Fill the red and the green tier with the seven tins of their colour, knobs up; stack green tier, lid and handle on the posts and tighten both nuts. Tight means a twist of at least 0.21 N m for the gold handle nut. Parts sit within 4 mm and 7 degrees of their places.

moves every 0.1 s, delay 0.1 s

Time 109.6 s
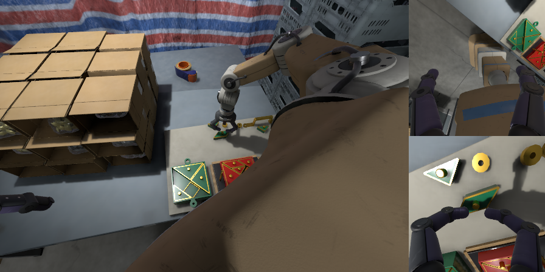C556 R524668369500600500598500479023t500480630i500519630e559558353 L433558249500600500567500574126t500575646i500426647e402487204 E452556

hold
R500498499
hold
R499498498
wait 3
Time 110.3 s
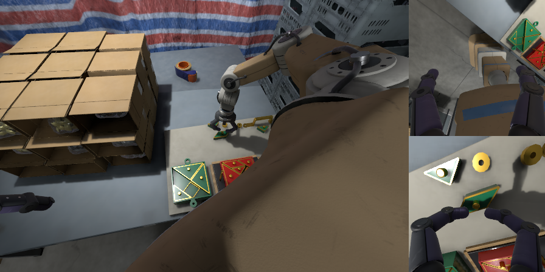C556 R524668369500600500598500479023t500480630i500519630e559558353 L433558249500600500567500574126t500575646i500426647e402487204 E452556

R501504499
R501510499
R500512499
R499511499t500506500i500495500
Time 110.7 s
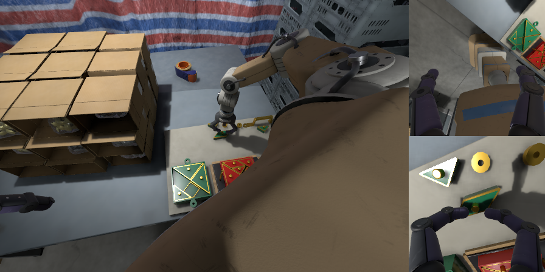C556 R524670369500600500598500479023t500480630i500519630e558560353 L433558249500600500567500574126t500575646i500426647e402487204 E452556

R500506499
hold
Rt500503500i500495500
Rt500502500i500495500
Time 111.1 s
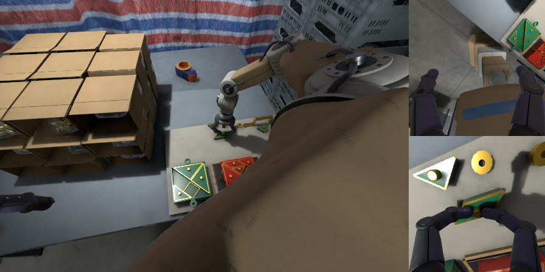C556 R524674369500600500598500479013t500485630i500515630e557562353 L434558249500600500567500574126t500575646i500426647e402487204 E452556

Rt500503500
Rt500499499i500498499
Rt500502498i500495497
Rt500504496i500491494
Rt500505497
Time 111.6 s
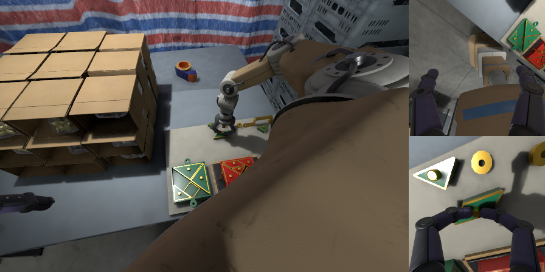C556 R524674369500600500598500479009t500486629i500512630e557562353 L433558249500600500567500574126t500575646i500426647e402487204 E452556

R500495498t500507497i500491495
R500480498t500506498i500492496
R499465498500502500500
R495461493500509500500i500491496
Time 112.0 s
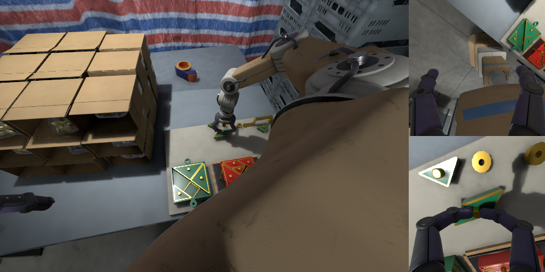C556 R524669369500600500598500479008t500487629i500511630e558560353 L434558249500600500567500574126t500575646i500426647e402487204 E452556

R489467485500517500500e503485504
R478478473500524500500
R468487462499529500500
R461494452499533500500
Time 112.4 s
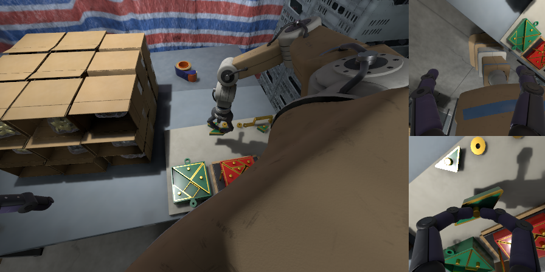C556 R517657361499600501588501453007t500487629i500511630e561554354 L433558249500600500567500574126t500575646i500426647e402487204 E452556

R457498447499536500500
R455499445499537500500
R454499444499538500500
R454498445500539500500e441517487
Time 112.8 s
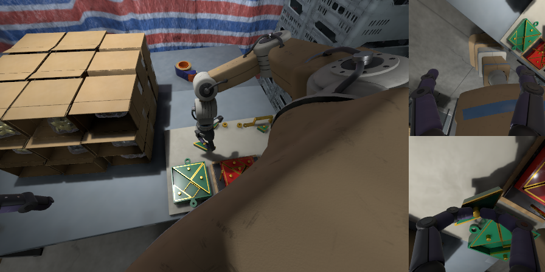C556 R499657339499600500554500416007t500487629i500511630e546561354 L434558249500600500567500574126t500575646i500426647e403487204 E452556

R454498444500539500500e433506484
R456498446499538500500e432497480
R459500449499536500500e437497474
R469506461500527500500e453501475
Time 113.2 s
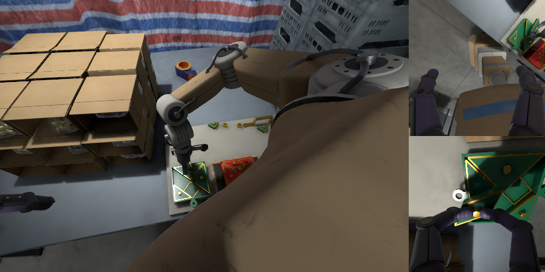C556 R480657317500600500501500400007t500487629i500511630e520565348 L434558249500600500567500574126t500575646i500426647e403487205 E452556

R482512476500517500500e474506481
R493509489499509500500
hold
hold
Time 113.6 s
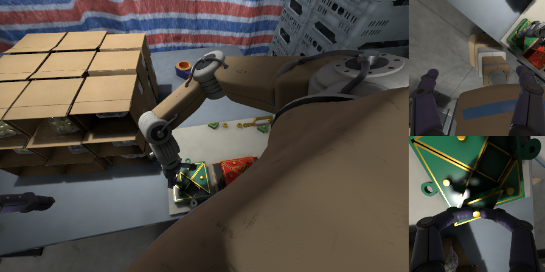C556 R473661308501600500479500402007t500487629i500511630e507566340 L434558249500600500567500574126t500575646i500426647e403487205 E452556

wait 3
R501499500
hold
R501499500
hold
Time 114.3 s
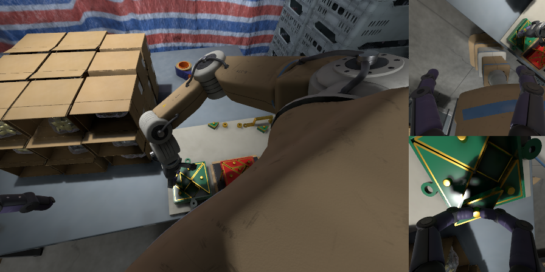C556 R473661309500600500479500402007t500487629i500511630e507566340 L434558249500600500567500574126t500575646i500426647e403487205 E452556

hold
R501499499501501500500
R501501499500503500500
R501502499500503500500
R501503500
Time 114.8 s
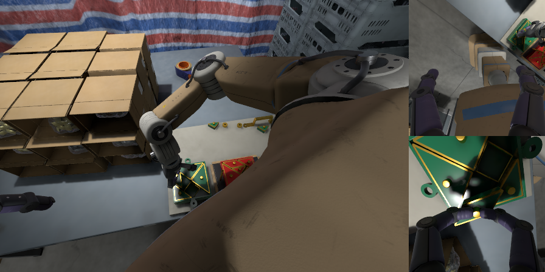C556 R473662309500600500476500403007t500487629i500511630e507567340 L434558249500600500567500574126t500575646i500426647e403487205 E452556

R501503499
R501504499
R501504500
R500504500
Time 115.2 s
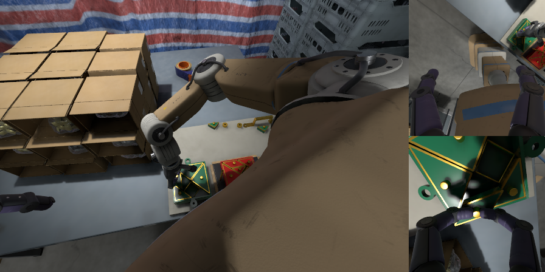C556 R473664309500600500476500403007t500487629i500511630e508568339 L434558249500600500567500574126t500575646i500426647e403487205 E452556

R499504500
R499504499
R500504499
R501504499i500490494
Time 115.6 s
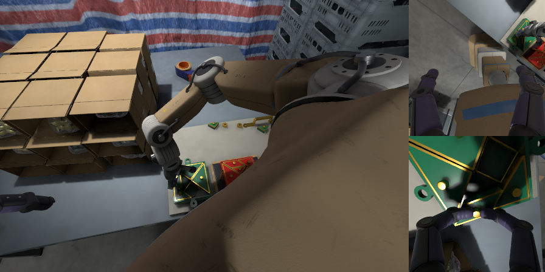C556 R472666309500600500476500403007t500487629i500511630e507569338 L434558249500600500567500574126t500575646i500426647e403487205 E452556

R501504499
R501504499
R501503500
hold
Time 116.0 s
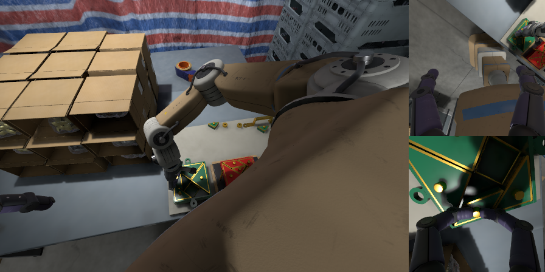C556 R472669309500600500476500403007t500487629i500511630e507570338 L434558249500600500567500574126t500575646i500426647e403487205 E452556

hold
hold
Rt500503499i500495498
Rt500499500i500499500
Rt500498500i500502500
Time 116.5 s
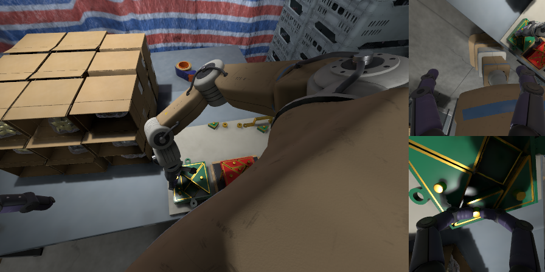C556 R472669309500600500476500403007t500487630i500511630e508571338 L434558249500600500567500574126t500575646i500426647e403487205 E452556

Rt500496500i500504500
Rt500494500i500507500
Ri500507500
Rt500498500i500504500
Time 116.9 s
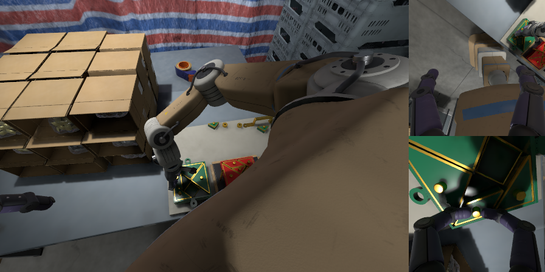C556 R472669309500600500476500403015t500483630i500515630e508571338 L434558249500600500567500574126t500575646i500426647e403487205 E452556

hold
hold
hold
R501493500
R502484503500501500500
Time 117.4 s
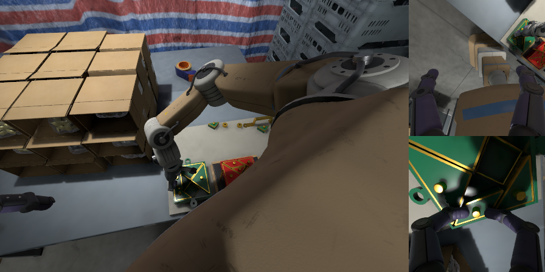C556 R472669309500600500476500403022t500481630i500519630e508571338 L434558249500600500567500574126t500575646i500426647e403487205 E452556

R509481515500502501500
R519487532500503500500
R526493547500504500500
R531497555500504500500
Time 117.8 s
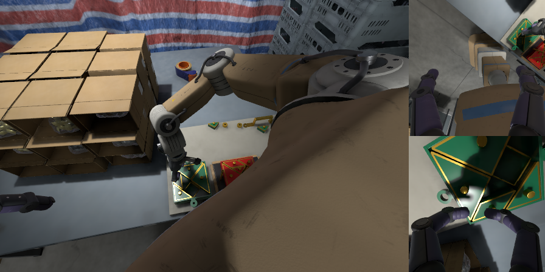C556 R476663316500600500473500404021t500481630i500519630e513567344 L434558249500600500567500574126t500575646i500426647e403487205 E452556

R533498558500504500500
R533498558500504500500e538485517
R533498559500505500500e534485513
R533499559500505500500
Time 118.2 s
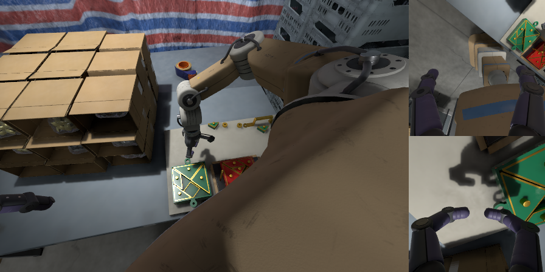C556 R491663343500600500467500406021t500481630i500519630e531561352 L434558249500600500567500574126t500575646i500426647e403487204 E452556

R532498558501504500500
R532498558501504500500
R531499556500505500500
R531501554500505499500
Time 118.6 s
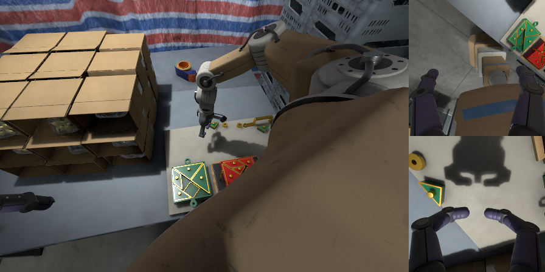C556 R504663368499600500461499408021t500481630i500519630e543557355 L434558249500600500567500574126t500575646i500426647e402487204 E452556

R525505544501504499500
R515512527
R507513512
R502507502
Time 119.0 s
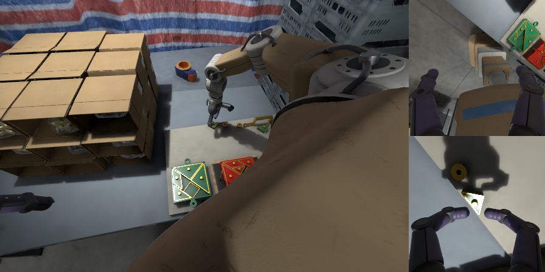C556 R513667384500600499456499410021t500481630i500519630e542559354 L434558249500600500567500574126t500575646i500426647e402487204 E452556

hold
hold
hold
hold
hold
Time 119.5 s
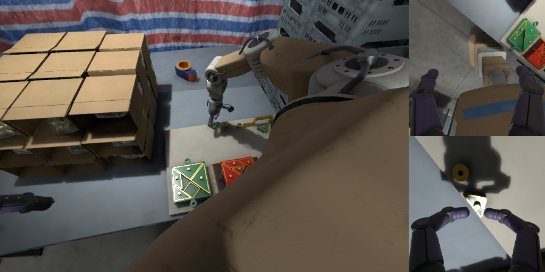C556 R514668384500600500456500410021t500481630i500519630e541560354 L434558249500600500567500574126t500575646i500426647e402487204 E452556

R499498497
hold
hold
hold
R500503498
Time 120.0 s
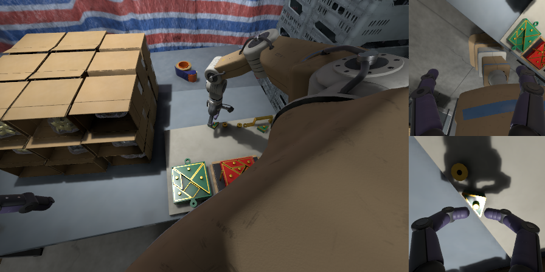C556 R513668384500600500456500410021t500481630i500519630e541560354 L434558249500600500567500574126t500575646i500426647e402487204 E452556

R500509498
R501512498
R501510498t500506500i500495500
R501505498
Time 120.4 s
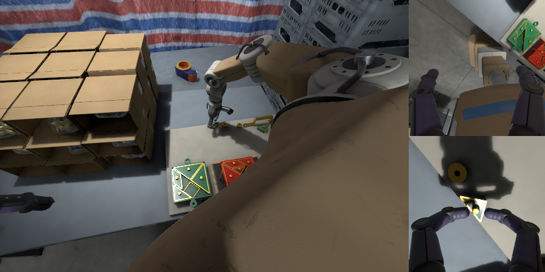C556 R513672384500600500457500410021t500481630i500519630e539563353 L434558249500600500567500574126t500575646i500426647e402487204 E452556

R500501498t500506500i500495500
Ri500495500
Rt500502500i500495500
Rt500498499i500498499
Rt500501498i500495497
R500498499t500504497i500492495
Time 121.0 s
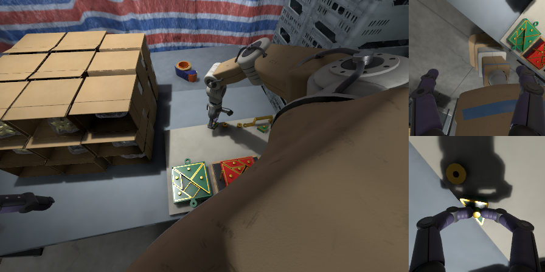C556 R513674384500600500456500410010t500486630i500513631e538565352 L434558249500600500567500574126t500575646i500426647e402487204 E452556

R500495499t500506497i500492495
R500482498t500507497i500492496
R500469497500499501500
R500465494500489501500i500491496
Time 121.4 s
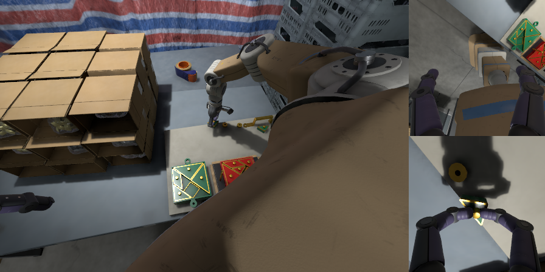C556 R513669384500600500457500410008t500487629i500511630e539563353 L434558249500600500567500574126t500575646i500426647e403487204 E452556

R499467488500478500500e513473508
R496475476500469499500
R494485464500463499500
R492492454499456500500
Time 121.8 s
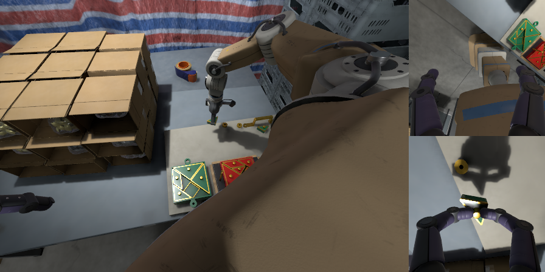C556 R512658377500600501490501401007t500487629i500512630e547552356 L434558249500600500567500574126t500575646i500426647e402487204 E452556

R491496449499452500500
R491499448500452499500
R490499446500450500500
R491498447499450500500e482499500
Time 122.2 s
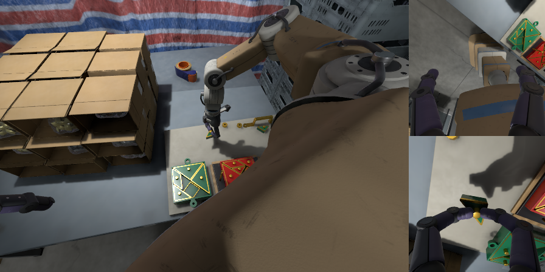C556 R508657356500600501556501417007t500487629i500512630e548550357 L434558249500600500567500574126t500575646i500426647e402487204 E452556

R491498447499451500500
R490498446500450500500
R491499446500450499500
R491499448500451499500e467511494
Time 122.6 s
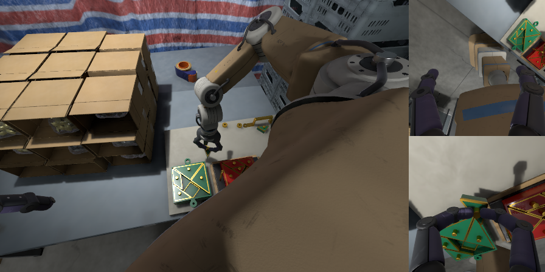C556 R504657334500600500597501477007t500487629i500512630e540550357 L434558249500600500567500574126t500575646i500426647e402487204 E452556

R491499447499451500500e464514489
R491499446499451500500e459513486
R491499447500451500500
R491499448500451500500
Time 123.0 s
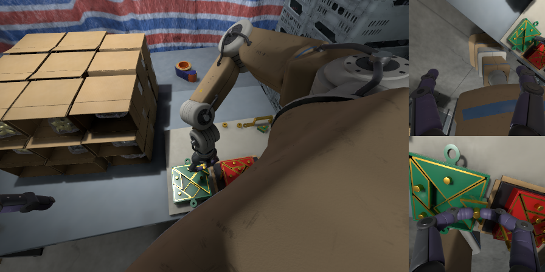C556 R500657313500600499588500547007t500487629i500512630e524555353 L434558249500600500567500574126t500575646i500426647e403487204 E452556

R491501451500454500500
R494507464500467500500
R497511478500479500500
R499508490500490500500
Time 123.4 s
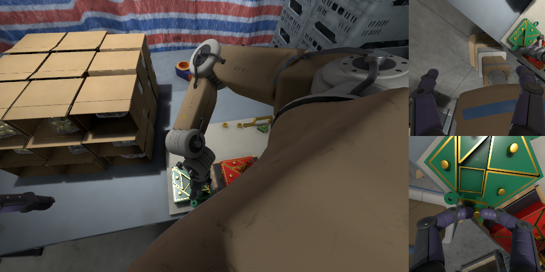C556 R497659296500600500548500588007t500487629i500512630e507561342 L434558249500600500567500574126t500575646i500426647e403487205 E452556

hold
hold
R501499500
hold
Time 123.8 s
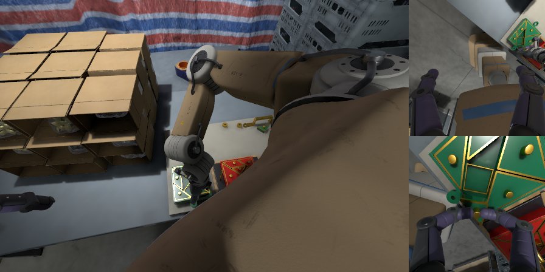C556 R496661294500600500543500590007t500487629i500512630e504563340 L434558249500600500567500574126t500575646i500426647e403487205 E452556

R500501500
R500503500500501500500
R500503500
R501503499
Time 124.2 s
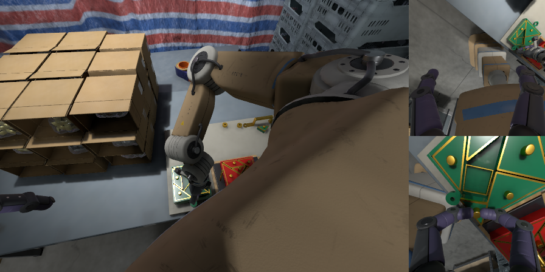C556 R496662295500600500544500590007t500487629i500512630e505563340 L434558249500600500567500574126t500575646i500426647e403487205 E452556

R501504499
R501504499
R502504499
R503504499
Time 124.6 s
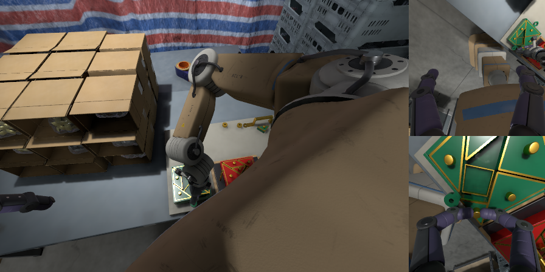C556 R496664294500600500544500590007t500487629i500512630e505565340 L434558249500600500567500574126t500575646i500426647e403487205 E452556

R503504499
R502504499
R501504499e506507501
R500504499e508509501
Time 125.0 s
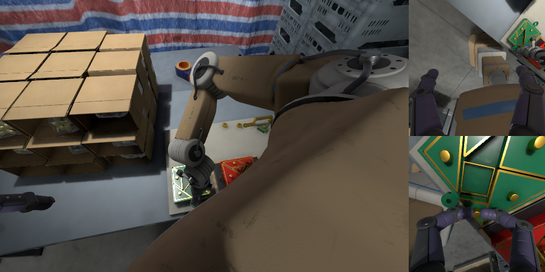C556 R497667294500600500544500590007t500487629i500512630e506567339 L434558249500600500567500574126t500575646i500426647e403487205 E452556

R501504499e507507500
R501504499e504504500
hold
hold
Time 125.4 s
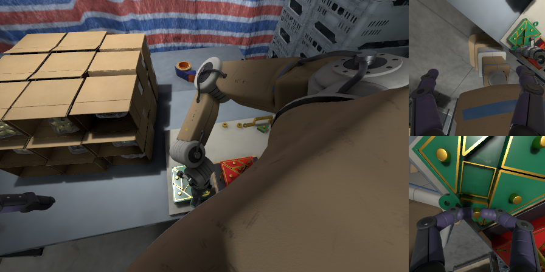C556 R497669294500600500544500590007t500487629i500512630e509570339 L434558249500600500567500574126t500575646i500426647e403487205 E452556

R500499500
Rt500505498i500490494
Rt500504498i500492495
Rt500502499i500496498
Rt500499500i500501500
